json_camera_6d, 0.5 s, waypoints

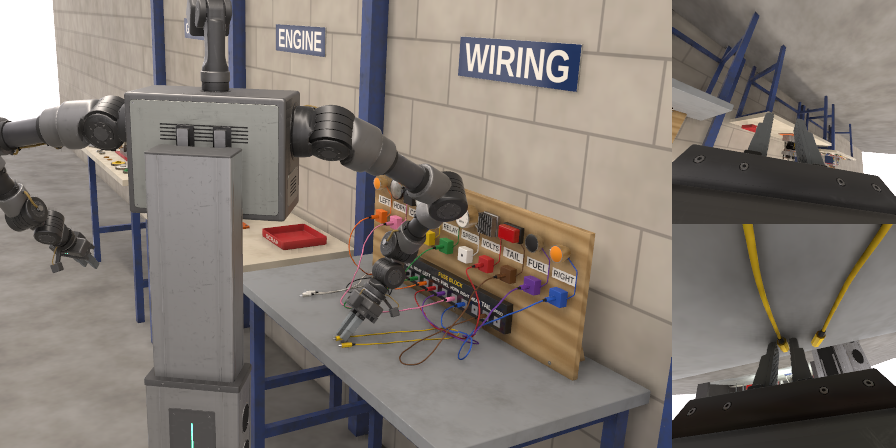R 19 300 2056, -60 80 -6, 42 26 -87, 17. L -721 114 2203, 25 51 82, -92 -13 36, 30. Base. Camera 865, 3 -96 -27
{"right": {"position": [0.019, 0.300, 2.056], "rotation": [0.677, 0.550, 0.490, 0.422, 0.255, -0.870], "gripper": 0.017}, "left": {"position": [-0.721, 0.114, 2.203], "rotation": [-0.287, 0.853, -0.437, -0.925, -0.127, 0.359], "gripper": 0.030}, "base": [0.000, 0.000, 0.000]}

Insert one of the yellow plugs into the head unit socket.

{"right": {"position": [0.021, 0.286, 2.053], "rotation": [0.680, 0.552, 0.484, 0.414, 0.256, -0.874], "gripper": 0.000}, "left": {"position": [-0.721, 0.115, 2.203], "rotation": [-0.286, 0.853, -0.437, -0.925, -0.126, 0.359], "gripper": 0.030}, "base": [0.000, 0.000, 0.000]}
